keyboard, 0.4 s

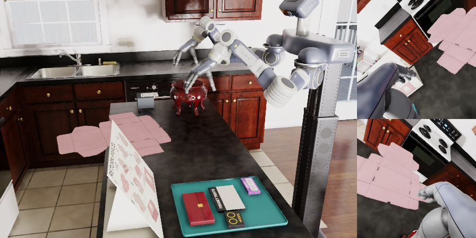R 36 397 1775, 0 100 0, -100 0 -9, 96, tips 15 -12 123, 21 106 124, 4 106 125, -13 107 122, -28 104 102. L 86 410 1362, 0 100 0, 100 0 9, 96, tips 15 12 123, 21 -106 124, 4 -106 125, -13 -107 122, -28 -104 102. Base. Camera 750, -1 37 93, 100 2 0

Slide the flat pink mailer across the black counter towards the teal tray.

B -1 44 0.0
